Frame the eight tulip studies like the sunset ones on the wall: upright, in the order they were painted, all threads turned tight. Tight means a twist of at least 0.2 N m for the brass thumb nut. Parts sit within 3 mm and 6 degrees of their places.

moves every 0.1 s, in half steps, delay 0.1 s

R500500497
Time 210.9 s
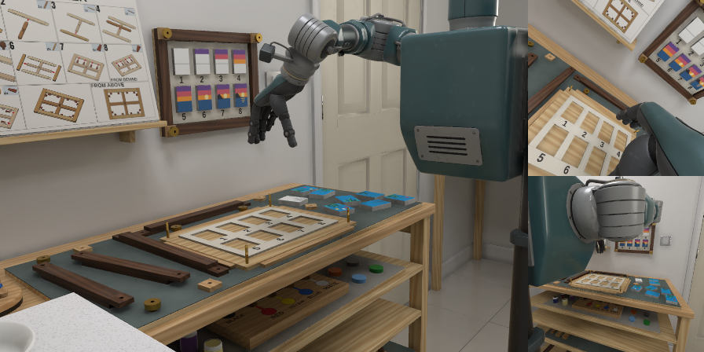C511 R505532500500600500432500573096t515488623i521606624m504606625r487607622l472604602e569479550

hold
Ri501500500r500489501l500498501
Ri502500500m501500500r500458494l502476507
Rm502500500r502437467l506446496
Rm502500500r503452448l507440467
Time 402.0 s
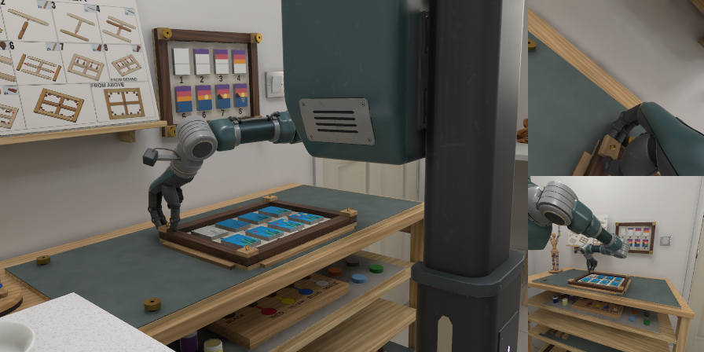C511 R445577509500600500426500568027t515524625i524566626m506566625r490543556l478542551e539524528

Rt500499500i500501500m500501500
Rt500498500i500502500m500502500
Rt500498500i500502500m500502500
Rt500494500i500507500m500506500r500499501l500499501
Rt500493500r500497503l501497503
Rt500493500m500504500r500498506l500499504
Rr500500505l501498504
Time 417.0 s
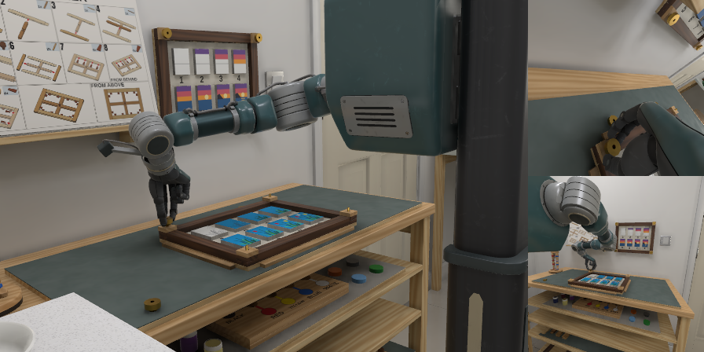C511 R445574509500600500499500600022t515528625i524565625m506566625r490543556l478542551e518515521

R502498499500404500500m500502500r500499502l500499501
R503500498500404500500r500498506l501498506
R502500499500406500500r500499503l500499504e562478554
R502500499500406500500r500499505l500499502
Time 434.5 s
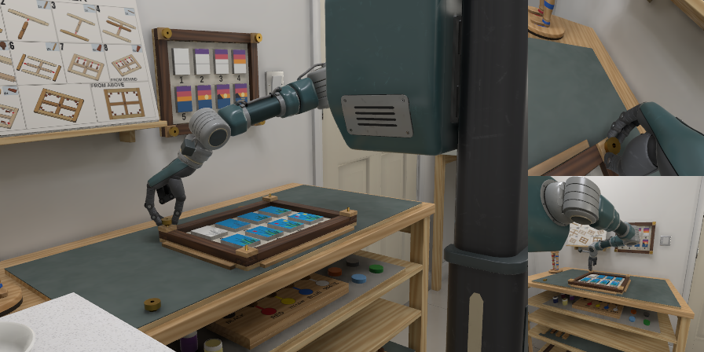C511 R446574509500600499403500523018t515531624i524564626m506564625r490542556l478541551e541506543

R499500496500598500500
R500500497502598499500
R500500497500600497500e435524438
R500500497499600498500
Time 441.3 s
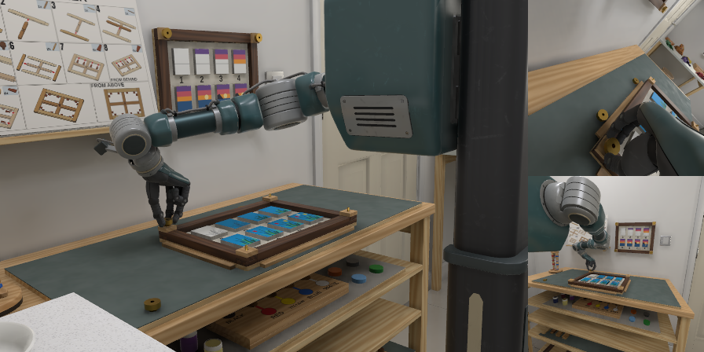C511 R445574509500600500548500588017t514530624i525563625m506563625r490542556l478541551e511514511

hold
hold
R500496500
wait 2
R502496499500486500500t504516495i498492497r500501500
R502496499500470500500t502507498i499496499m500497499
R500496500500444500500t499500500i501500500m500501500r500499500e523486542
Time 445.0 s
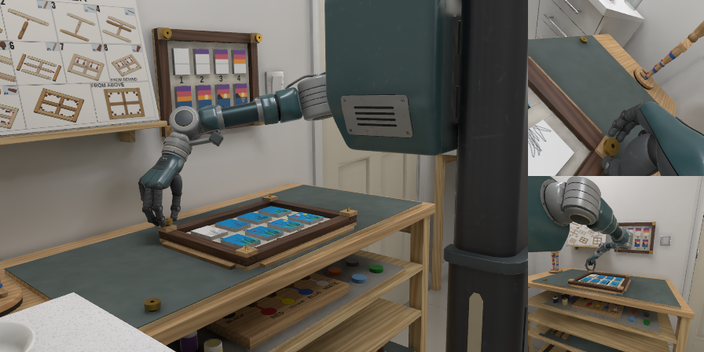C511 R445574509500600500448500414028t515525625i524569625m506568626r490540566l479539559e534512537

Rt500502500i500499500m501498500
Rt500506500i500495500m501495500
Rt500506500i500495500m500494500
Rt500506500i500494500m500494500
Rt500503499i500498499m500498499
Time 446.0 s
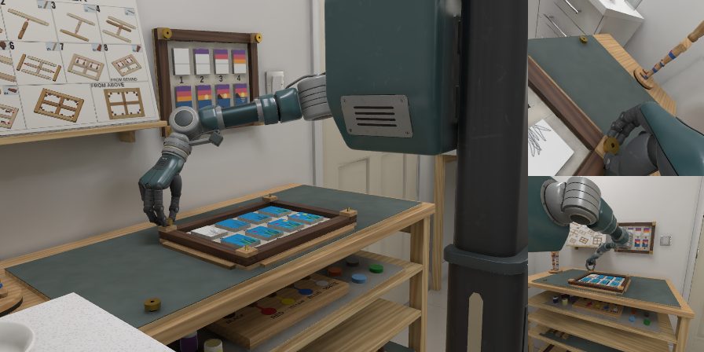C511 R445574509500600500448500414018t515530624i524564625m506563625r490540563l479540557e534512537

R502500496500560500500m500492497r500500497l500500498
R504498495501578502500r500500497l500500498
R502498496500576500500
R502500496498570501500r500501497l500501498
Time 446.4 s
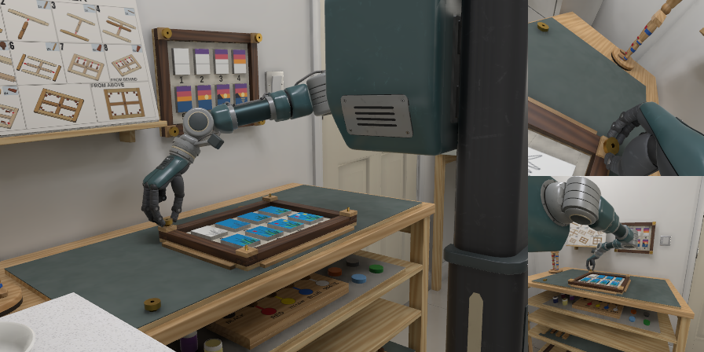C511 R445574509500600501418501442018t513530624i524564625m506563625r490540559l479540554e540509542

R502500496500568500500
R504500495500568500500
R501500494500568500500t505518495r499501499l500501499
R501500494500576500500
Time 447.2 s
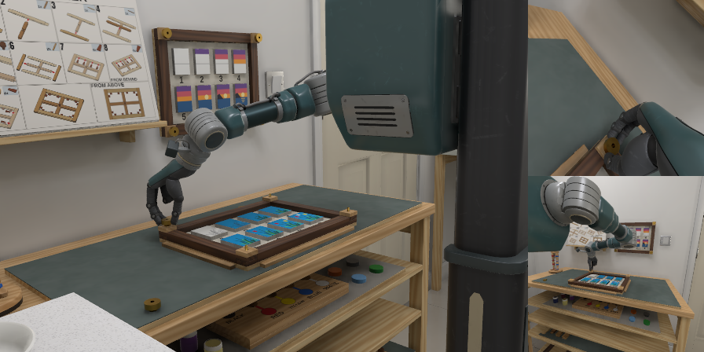C511 R445574509500600499412501548018t514531624i524564625m506563625r490542556l478541551e539509541

R500500497500600500500e434524444
R500500497502600499500
R500500497503598498500
R500500497502600499500
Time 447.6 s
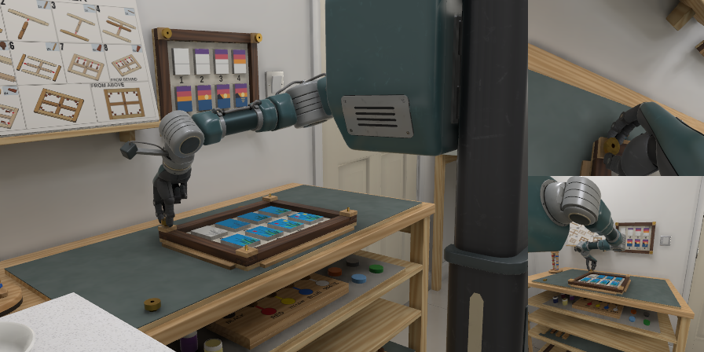C511 R445574509499600499465501594018t514530625i524563625m506563625r490542556l478541551e527515530

R500500497500600497500e437498427
R500500497500592497500e439478433
R500498497500580497500e449474440
R500498497500556500500
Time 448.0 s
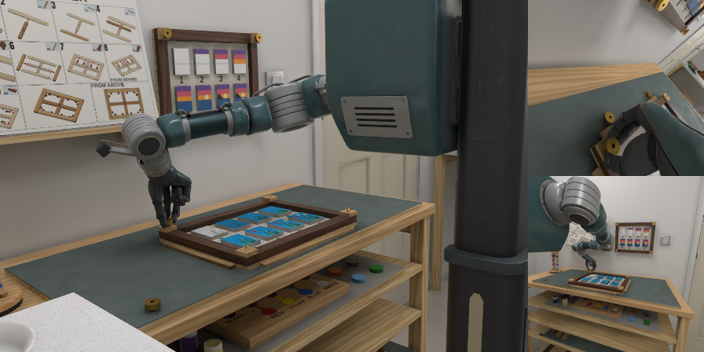C511 R445574509500600500531500595018t514530625i524563625m506563625r490542556l478541551e515516516

R500498497500526500500e485490479
hold
hold
R502500499499498498500t504516495i499492497m500493497r500501500l500500499
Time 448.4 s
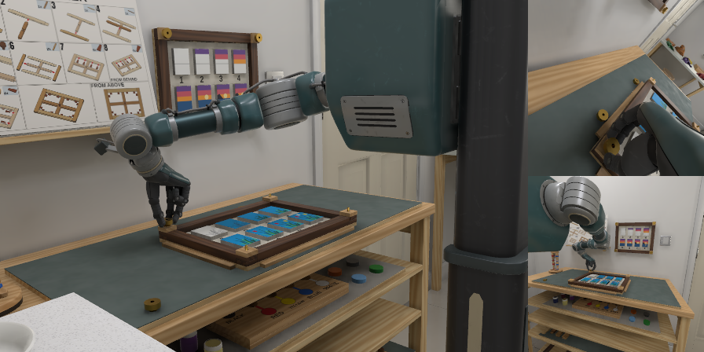C511 R445574509499600500547500588018t514530625i524563625m506563625r490542556l478541551e511514511

R502500499500486500500t502508498i499496499m500496499
R502498499500470500500t499500500i499500500m499500500r500499500l500500501
R502498499500444500500t500499500i500501500m500501500r500499500l500500501
R500500497500420500500t500499500i500501500m500502500e535482559
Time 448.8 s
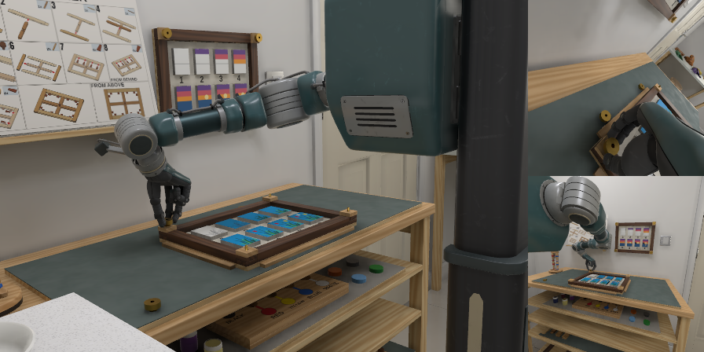C511 R445574509500600500533500594020t515529625i524565626m506564626r490542556l478541551e512513514

R502500499500408500500t500498500i500502500m501502500
R502498499500406500500t500497500i500503500m500503500
R502498499500406500500t500496500i500503500m500504500r500498502l500500501e553474563
R503500498501406502500t500498500m500502500r500499506l501497503
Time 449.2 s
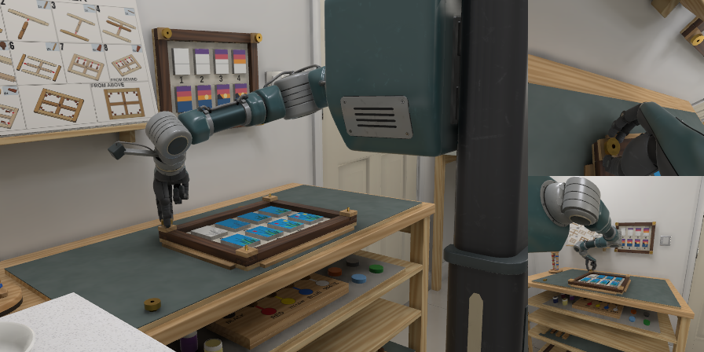C511 R445574509500600500468500595026t515526625i524568626m506567626r490542556l478541552e521509526

R502500499501406502500r500499506l501499503e557474555
R502500499500408500500l501498504
R500498497500408500500r500500502l501500505
R500500497500408500500r500500502e548476535
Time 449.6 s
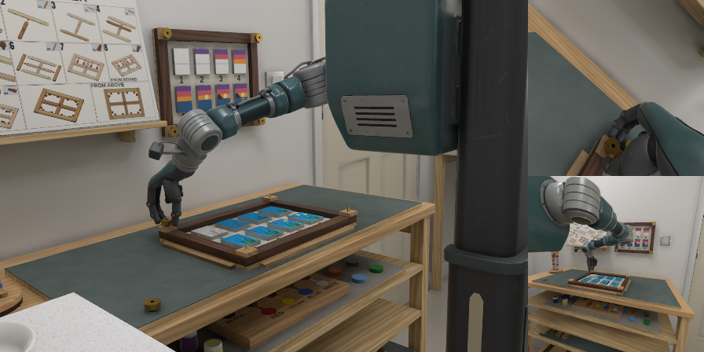C511 R445574509500600500416500554029t514525625i524569626m506569626r490540563l479539556e533504538

R500500500500412500500r500500502l500500502
R500498500499418498500r500500502l500500501e515456514
R499498498497426500500r500500502
R496496501498436501500
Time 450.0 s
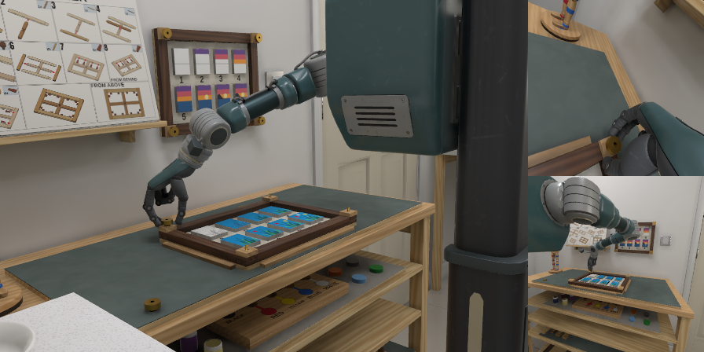C511 R446575509501600501400501494029t514525625i524569626m506569626r490540565l479539559e540498543

R498498501500442500500
R497498500501442502500
R499500498500438500500e502566493
R500500497500434500500e498588484
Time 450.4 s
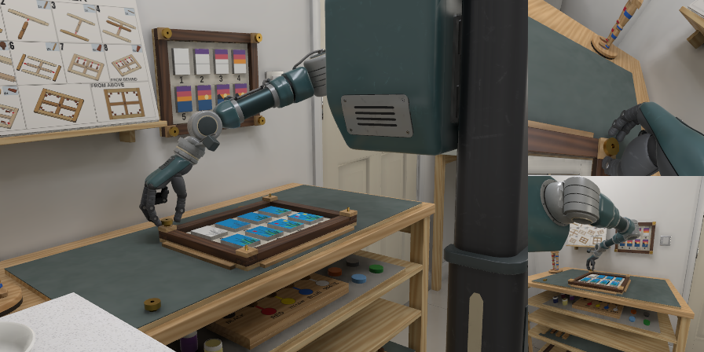C511 R445574509500600500412501453029t514525625i524569626m506569626r490540566l479539559e540497543

R502500496500432500500
R502500496500432500500
R501500494500446500500
hold
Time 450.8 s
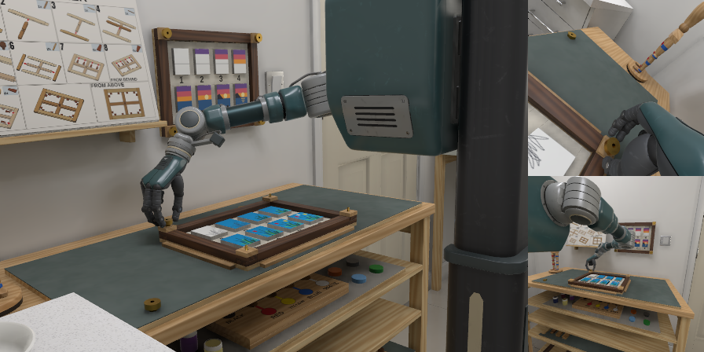C511 R445574509500600500443500418029t514525625i524569626m506569626r490540566l479539559e537510539

R500498497501492502500
hold
hold
hold
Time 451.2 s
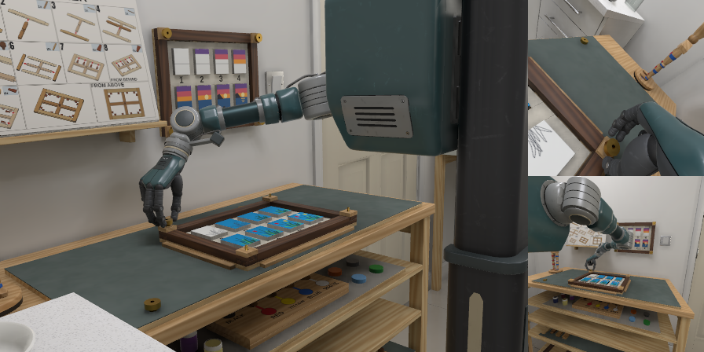C511 R445574509500600500449500414029t514525625i524569626m506569626r490540566l479539559e535512537

Rt501507500i500494500m500494500
hold
Rt500507500i500494500m500494500
R500500497t500501499i500494499m500499499
Rt500507498i499497499m500497498
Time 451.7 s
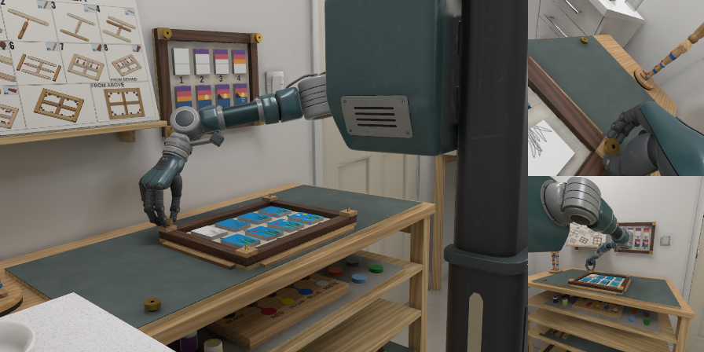C511 R445574509500600500449500414020t515529625i524563626m506564626r490540566l479539559e535511537

Rt501514496i499495498m500494497r500500497l500500498
Rt502518495i499494498m500492497
Rt502515496i499494498m499493498r500500497l501500497
R500500497500520500500r500500497
R500500497500554500500r500500497l501501498
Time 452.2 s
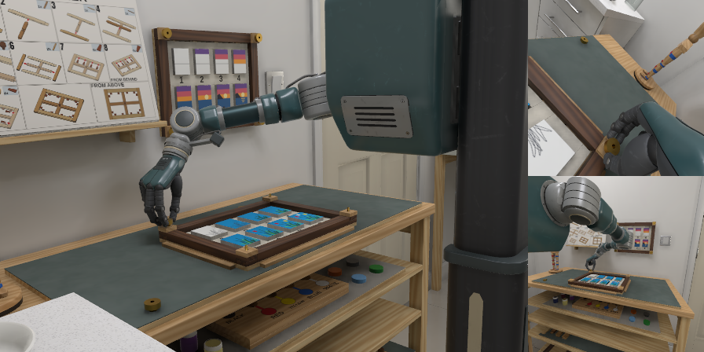C511 R445574509500600500449500414018t515530625i524563625m506563625r490540563l479539557e535512537

R502500499500576500500m500494498r500500497l500500498
R500500500500578500500
R499500498499572498500m500493497r500501497l500500498
R500502497499568498500t501515496i498492498m500492497l500501498
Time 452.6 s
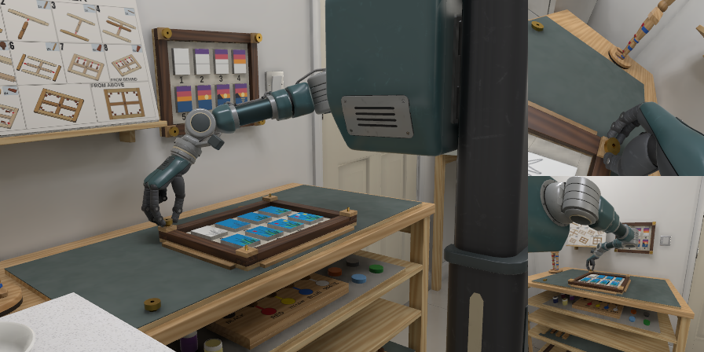C511 R445574509500600500416500445018t515530625i524563625m506564626r490540560l479539555e541507543

R500502497500568500500t501516495r500501498l500501498e502490503
R502500499500568500500r499501498l500501498
R502502499500574500500
R500502497500586500500t501517495i499491497m500491497r500501499l500501499
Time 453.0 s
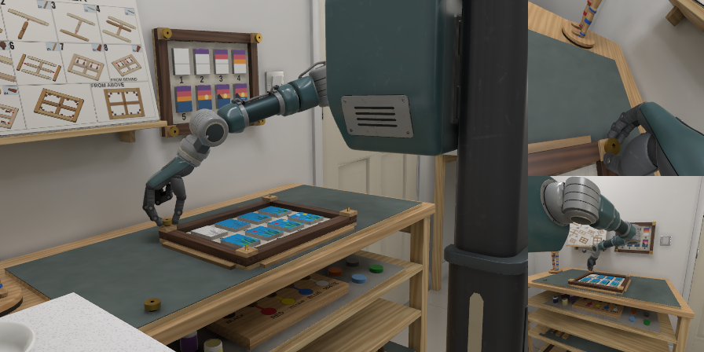C511 R445574509501600500400501491018t515531624i524563626m506563626r490541557l478541552e543504544

R499500498500594500500i499490497r500502499
R499500498500598500500m500491496e451526464
R499502498500598500500t501518494i498491497
R499502498502598499500
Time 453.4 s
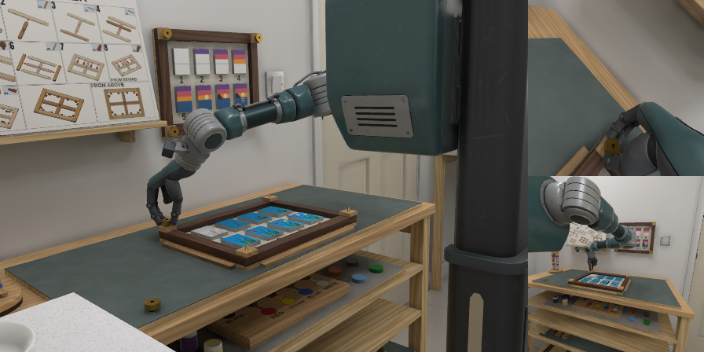C511 R445574509500600499415501553017t515530625i524563625m507563626r490543556l478542551e537510539

R502500499502600499500e436524440
R502500499500600500500
R502500499500598500500
R502500499499598498500e443514428
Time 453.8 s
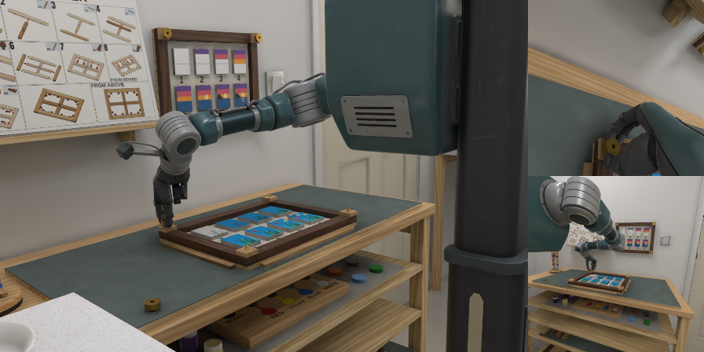C511 R445574509499600499470500595018t514530625i524562625m507563625r490543556l478542551e524515527

R500500497500592497500e442492431
R500500497502582499500e447480437
R503500498502560499500t503519494m499492497e465480456
R503500498500530500500
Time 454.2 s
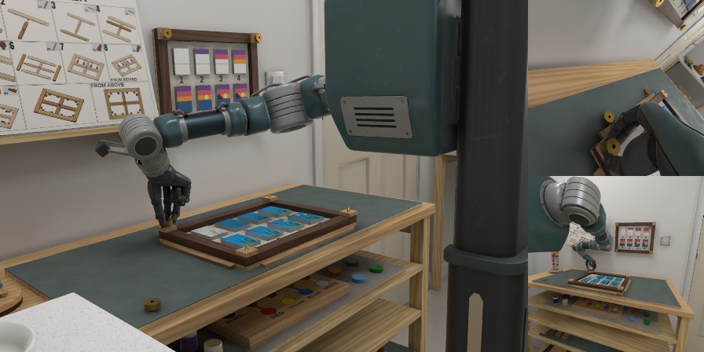C511 R445574509499600500535500594018t514530624i524562625m507563625r490543556l478542551e513515514

hold
hold
R502500499500486500500t502515496i499493498m500493498
R502500499500468500500t500506498i500497499m500498499
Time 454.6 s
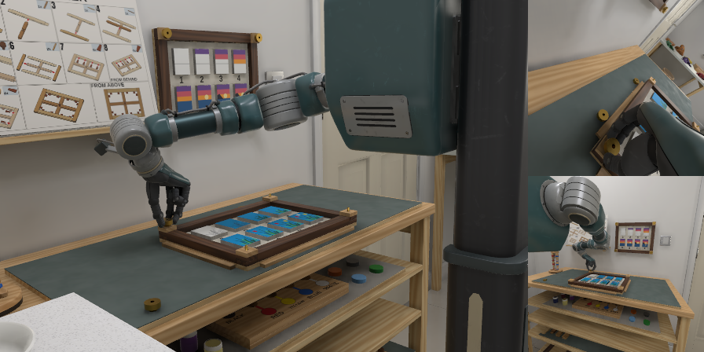C511 R445574509500600500548500588017t515530624i524562625m506563625r490543556l478542551e511514511

R502500499500442500500t499500500i500501500m500501500
R502500499500420500500t499499500e540482562
R502500499500408500500t499498500i500502500m500502500
R502498499500406500500t499498500i500502500m500502500
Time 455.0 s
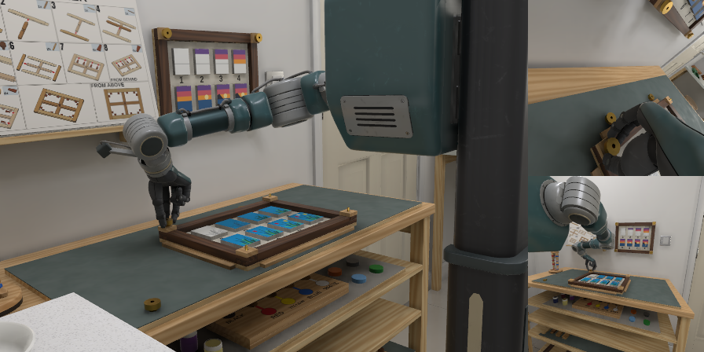C511 R445575509500600500511500599021t516528625i524564625m506564625r490543556l478542551e516512519

R502498499500406500500t499497500i500503500m500504500e554474564
R502498499498406501500m500503500r500499501l500499501
R502500499498406501500i500502500r500499502l500500503e558474556
R502498499501406502500r500498506l500499503
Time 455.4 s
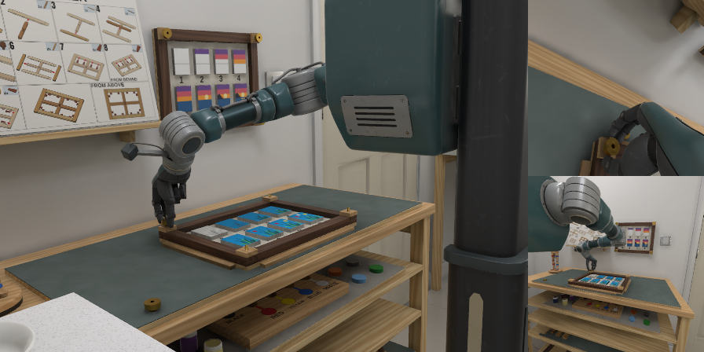C511 R445575509501600499446501584027t515525625i524567625m506568625r490543556l478541551e527507533

R500498497500408500500r500499504l501498506
R499498498498408501500r500499506e544474533
R499500498498412501500r500499505l500500503
R499498498500418500500t500501500r500499503l500500502e515458514
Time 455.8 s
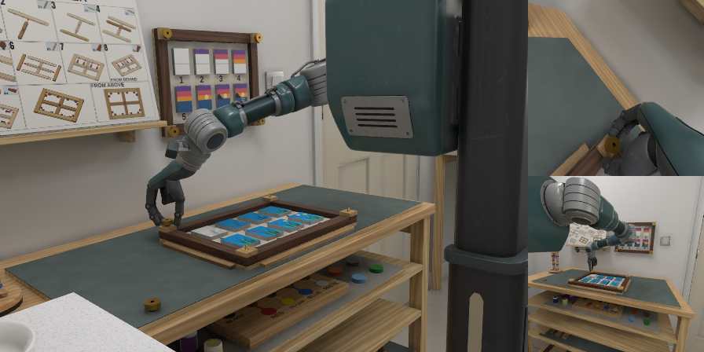C511 R446575509501600500405501531029t515524625i524568625m506568625r490541562l479539557e538502542

R499498498500428500500r500500502
R496496501498436501500
R498498501500440500500
R498498501501440502500
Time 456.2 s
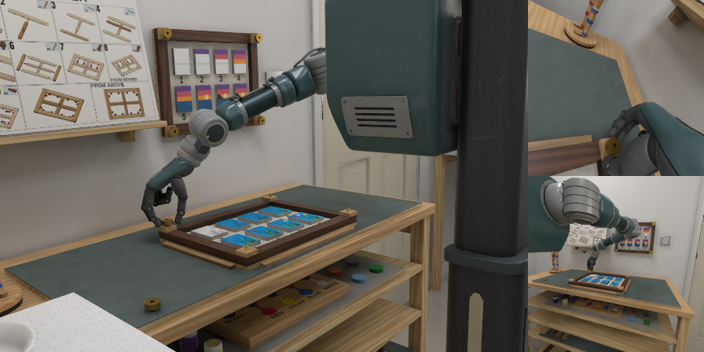C511 R446575509501600500402501478028t515525625i524568625m506569625r490540566l478539559e540496544

R499500496500434500500e500570490
R502500496500430500500e493590480
R502500496500430500500
R500500497500432500500
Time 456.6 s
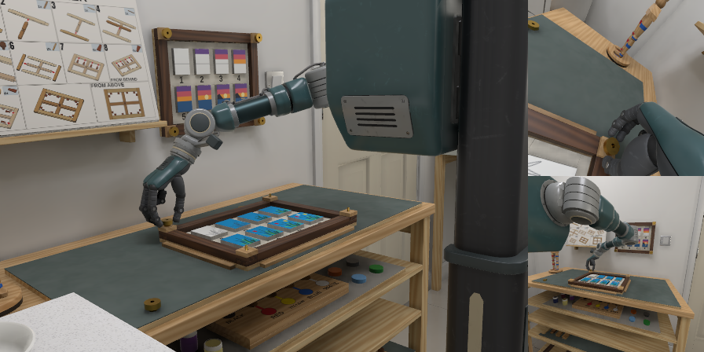C511 R445575509501600500422501437028t515525625i524568625m506569625r490540566l478539559e540507542

R499500496500452500500
R501500494500478500500
hold
R502498499501500502500
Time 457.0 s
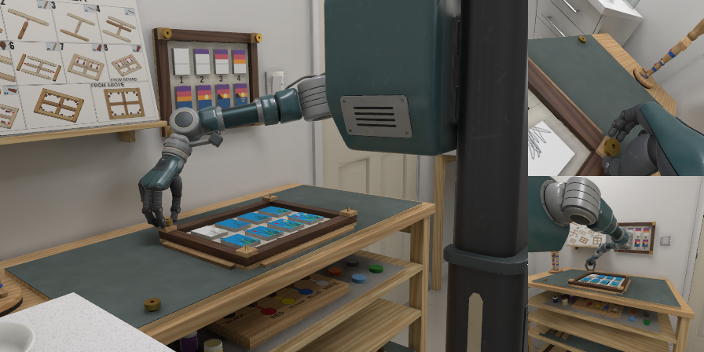C511 R445575509501600500448500415028t515525625i524568625m506569625r490540566l478539559e534512537

hold
Rt500503500i500499500m500499500
Rt500506500i500495500m500495500
Rt500506500
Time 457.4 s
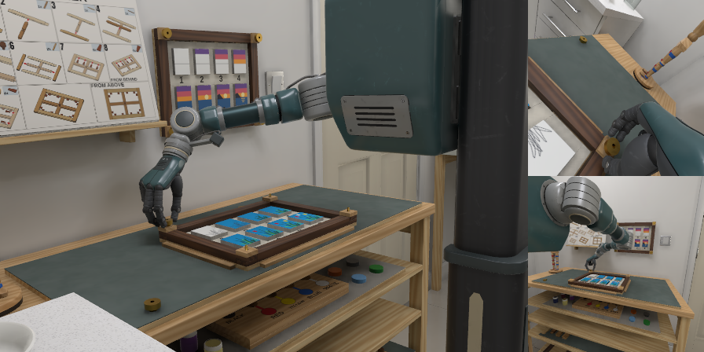C511 R445575509500600500448500415027t515526625i524568625m506568625r490540566l478539559e535512537

Rt500501500i500494500m500495500
Rt500503499i499499500m500499500
Rt501510497i499496499m500496498r500500499l501500499
Rt502517495i499494498m500494497r500500497l501500497
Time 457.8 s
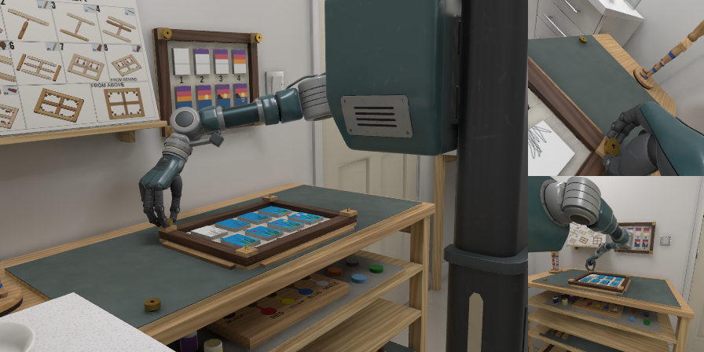C511 R445575509500600500448500415021t515528625i524564626m506565626r490540566l478539559e535512537

Rt502520494i499492497m500492497
Rt501518494r500500497l501500497
R500500497500526500500i498491497r500500497
R499500498502560499500r500500497l500500498
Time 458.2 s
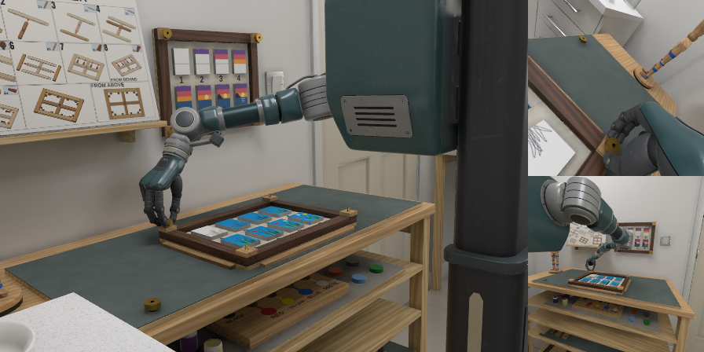C511 R445575509500600500446500416018t515531624i524564625m506564625r490540562l479539556e535512537

R500498500501578502500r500500497l500500498
R499498498501576502500
R499498498498570501500m499492497r500501497l500501498
R499500498500570500500e513496508
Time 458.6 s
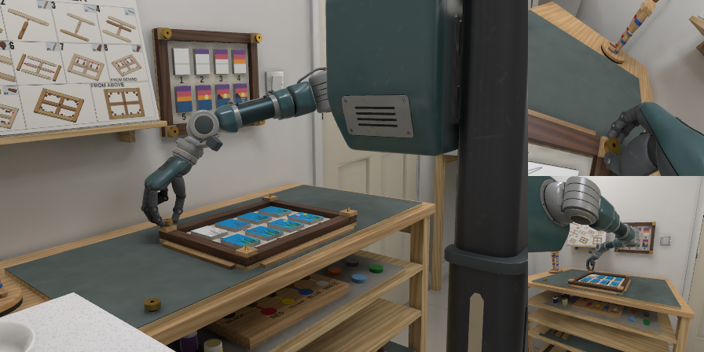C511 R445575509501600501411501454018t514531624i524564625m506564625r490540559l479539553e542508543

R499500498500572500500e510520500
R499498498500576500500r499501499l500501499
R500500500500584500500
R500500500500592500500
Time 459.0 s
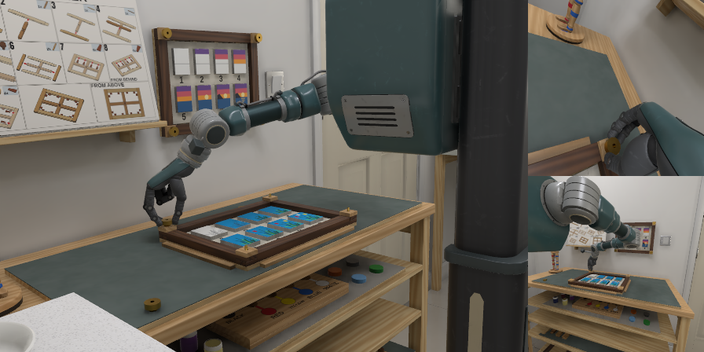C511 R445575509501600500400501504018t514531624i524563625m506564625r490541557l478541552e543509543

R499498498500598500500t503517495r500501499l500501499
R499498498502600499500e447526457
R500498500502600499500
R500498500502598499500
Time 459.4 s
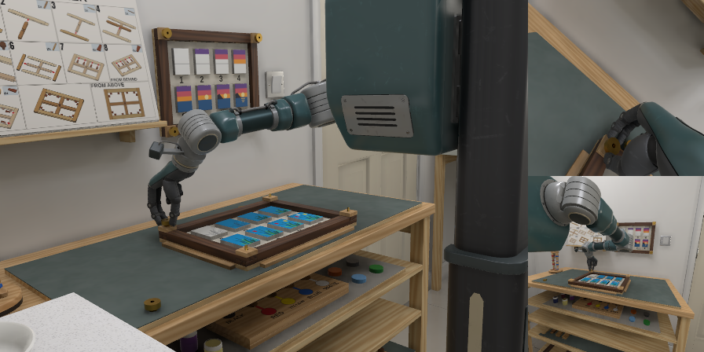C511 R445575509500600499426501567018t515530624i524563625m506563625r490542556l478542551e536516537

R500498500500598500500e434518437
R500500500502600499500
R502500499502600499500e435504428
R502500499502596499500e435476434
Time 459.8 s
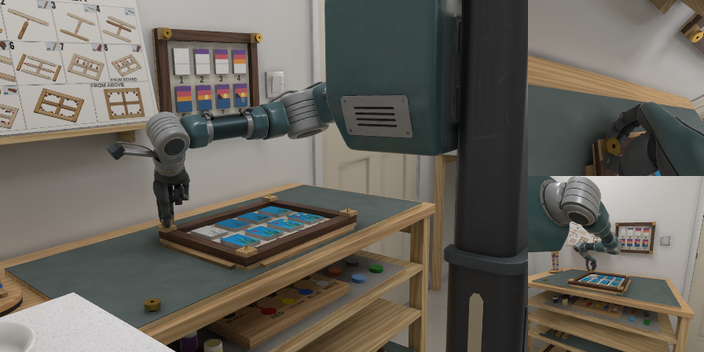C511 R445575509500600499489501599018t515530624i524563625m506563625r490542556l478542551e523520524

R502498499502586499500e439456443
R502498499500574500500e452464451
R502498499500546500500
hold
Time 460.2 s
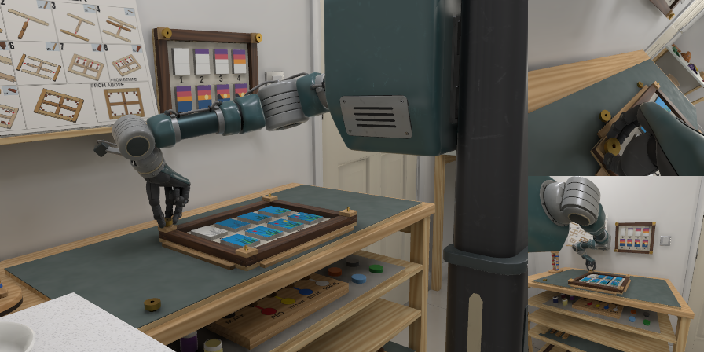C511 R445575509500600500545500589018t514530624i524563625m506563625r490542556l478542551e512514512

R502498499500502500500
hold
R502498499500498500500t502515496i499494499m500495498r500501500
R502498499500488500500t501506498i500498499m500498499
R502498499500472500500t500499500i500500499m500501500r500499500
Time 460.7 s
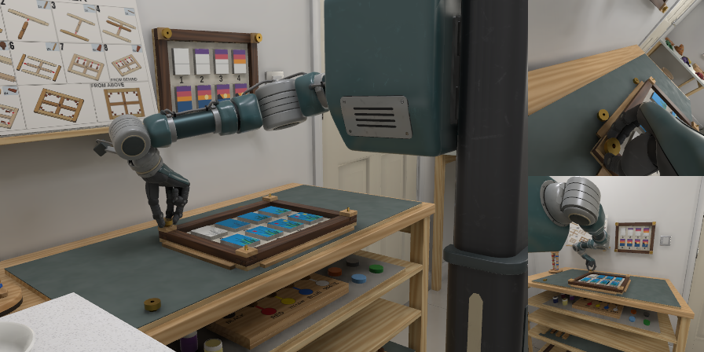C511 R445575509500600500548500588018t514530624i524563625m506563625r490543556l478542551e511514511

R503498500501446502500i500501500r500499500
R503498500501422502500t500498500i500501500m500501500e538482562
R503498500500408500500t500498500i500502500m500502500
R502498499500406500500t500497500i500503500m500504500
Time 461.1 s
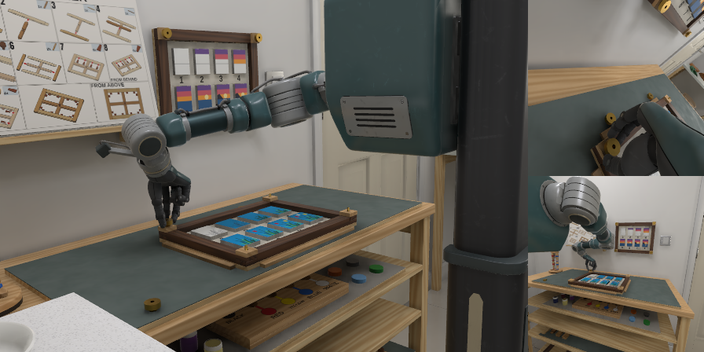C511 R445575509500600500514500599022t515527625i524565625m505565625r490542556l478542551e516512519

R503500498500406500500m500503500e554478564
R502500499500406500500m500501500
R500500497500406500500r500499504l500498504e558472556
R500498497500406500500m501500500l500499503
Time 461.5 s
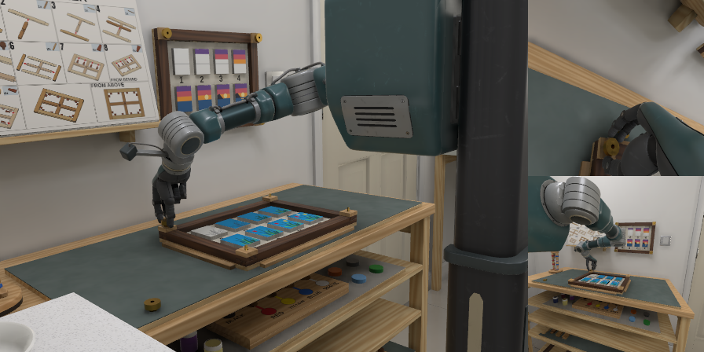C511 R445575509500600500448500585028t515525625i524568625m505568625r490542556l478542551e527507532

R500498497500406500500i500501500r500499507l501498506
R502500499498408501500l501500503e549476536
R500500500497412500500r500499504l500500503
R499498498499418498500r500500502l500500502e515458514
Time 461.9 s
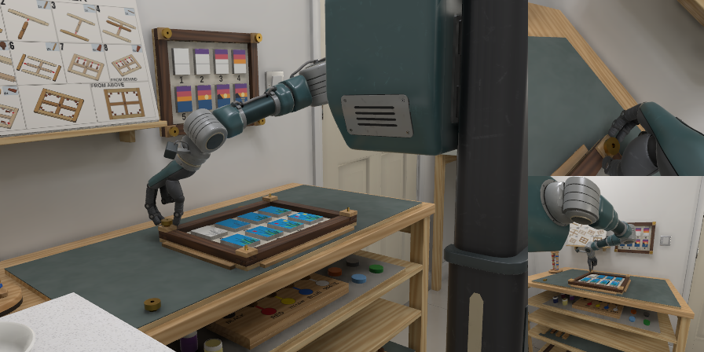C511 R446575509501600500406501533028t515525625i524568625m506568625r490541563l479540556e538502541

R496498498500426500500r500500502
R497498500500436503500
R498498501498442501500l500500501
R500498500500442500500
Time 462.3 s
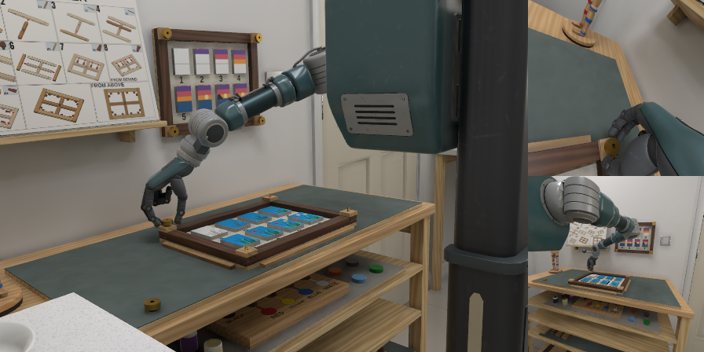C511 R445575509501600500402501480028t515525625i524569625m506568625r490540566l478540558e540496543

R498498497500438500500e502560493
R499500496500432500500l501499501e498586484
R502500496500430500500e487578475
R502500496501432502500
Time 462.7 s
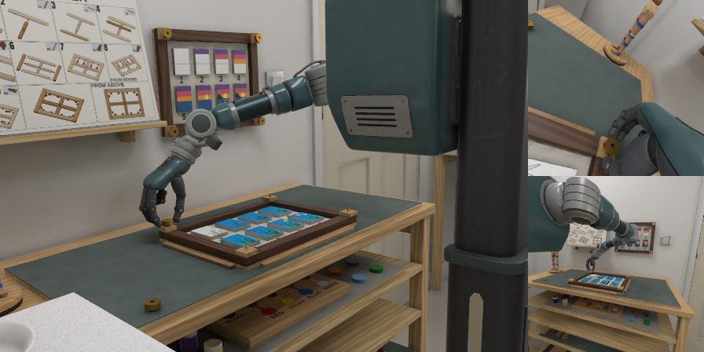C511 R445575510501600500420501440028t515525625i524569625m506568625r490540566l478539559e540506542

R500500497501446502500
R500500497500470500500
hold
hold
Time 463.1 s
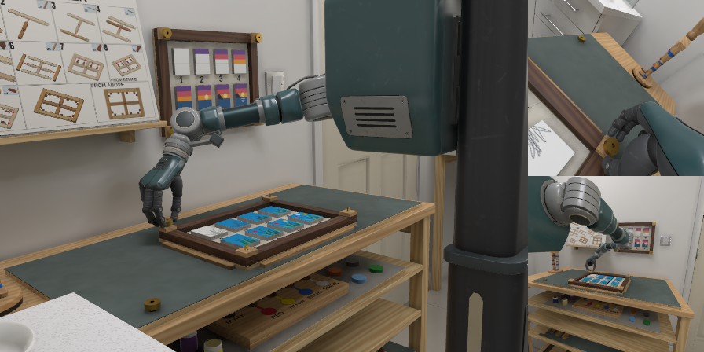C511 R445575509500600500448500415028t515525625i524569625m506568625r490540566l479539560e535512537

hold
hold
Rt500503500i500498500m500498500
Rt500506500i500495500m500495500
Rm500495500
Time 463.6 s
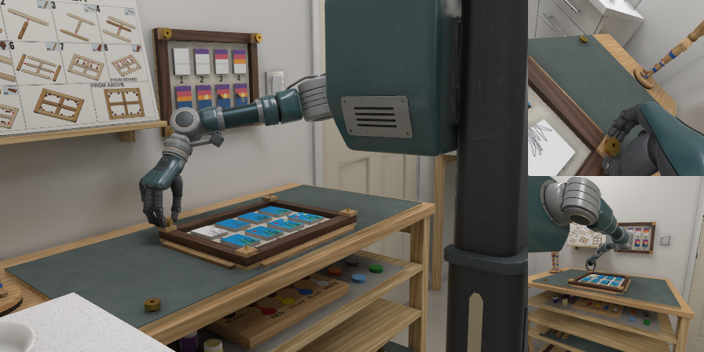C511 R445575510500600500448500415027t515525625i524568625m506568625r490540566l479539560e535512537

Rt500505500i500495500m500495500
Rt501502499i499499499m500499499
Rt501506498i499498499m500497498r500500499l500500499
Rt501511497i499496499m500495498r500500497l500500497
R500498497t501512497i499495499l501500497
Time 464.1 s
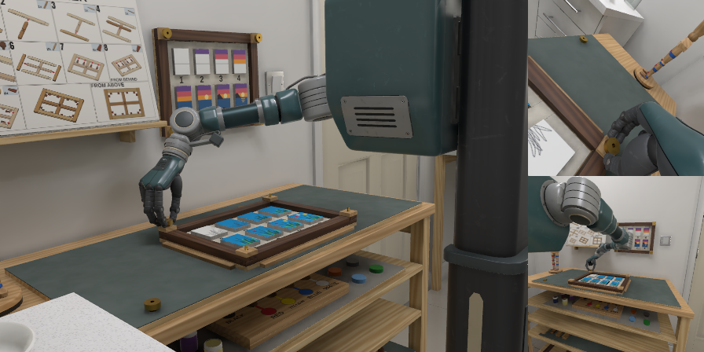C511 R445575509500600500448500415020t515530624i524565625m507564625r490540566l479539559e535512537

R500498497500504500500t501511497i499494499m499494498r500500497
R500498497500532500500r500500497l501501497
R500498497503566500500r500500497
R500498497501578502500t501508498i499496499m500496499r500500497l500500498e535464531
